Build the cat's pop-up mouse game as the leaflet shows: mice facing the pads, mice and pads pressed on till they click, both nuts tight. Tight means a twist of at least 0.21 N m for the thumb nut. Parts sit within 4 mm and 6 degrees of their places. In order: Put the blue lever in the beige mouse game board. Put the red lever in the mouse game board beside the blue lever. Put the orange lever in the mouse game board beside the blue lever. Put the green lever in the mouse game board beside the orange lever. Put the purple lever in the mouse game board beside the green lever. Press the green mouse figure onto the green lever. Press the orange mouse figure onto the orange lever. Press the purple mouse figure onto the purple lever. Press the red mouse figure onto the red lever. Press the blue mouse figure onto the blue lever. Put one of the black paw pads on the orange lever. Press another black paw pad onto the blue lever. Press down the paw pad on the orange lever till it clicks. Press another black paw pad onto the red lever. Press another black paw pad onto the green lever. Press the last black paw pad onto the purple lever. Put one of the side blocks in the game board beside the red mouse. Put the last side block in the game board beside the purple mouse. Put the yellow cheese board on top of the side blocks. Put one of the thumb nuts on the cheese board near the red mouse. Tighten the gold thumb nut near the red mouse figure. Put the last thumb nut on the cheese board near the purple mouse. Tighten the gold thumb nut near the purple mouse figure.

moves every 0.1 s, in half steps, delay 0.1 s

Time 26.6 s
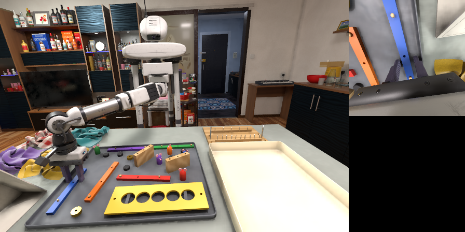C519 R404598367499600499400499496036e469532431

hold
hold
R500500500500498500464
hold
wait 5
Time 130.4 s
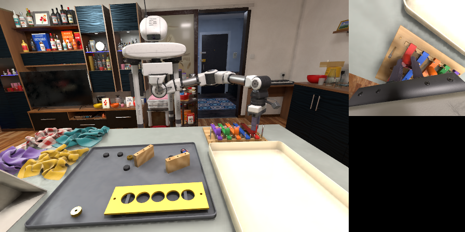C519 R600583433500600499427500432023e562525516

R500512500
R500514500
R500514500
R500514500
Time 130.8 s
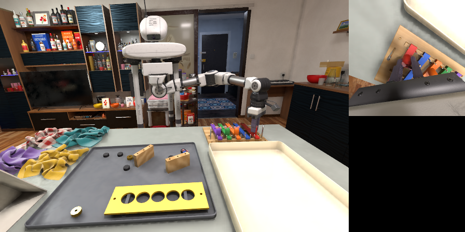C519 R601586433500600499427500432023e562526516

R498514500
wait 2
R500508500
R500504500500500502514
R498502500
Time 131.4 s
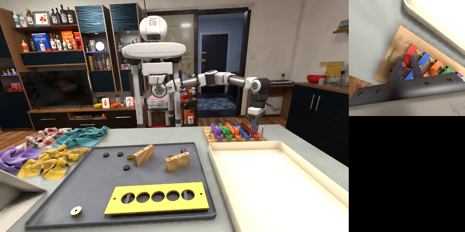C519 R601586433501600499427500432023e562526516

hold
hold
hold
hold
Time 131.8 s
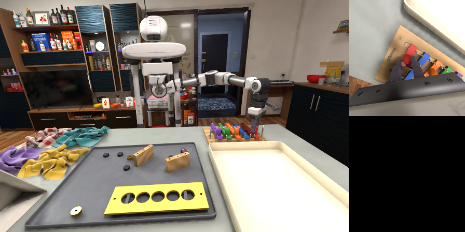C519 R600586433500600499427500432033e562526516

hold
hold
R502482500
R500462500500500500507
R494440498
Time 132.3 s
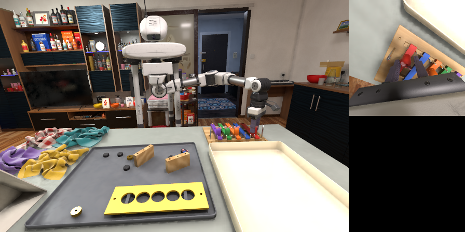C519 R600585433500600499427499432037e562526516

R482428493
R447442479500502500500
R410468463500506500500
R390488456500508500500
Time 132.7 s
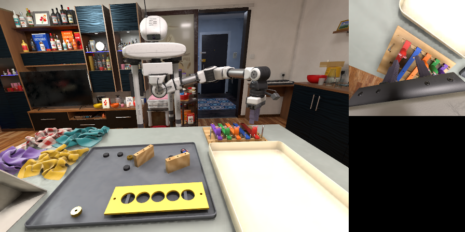C519 R595572431500600499427499432044e561519515

R388496456500510500500
R388498456500512500500
R386500456500512502500
R386500456500512502500
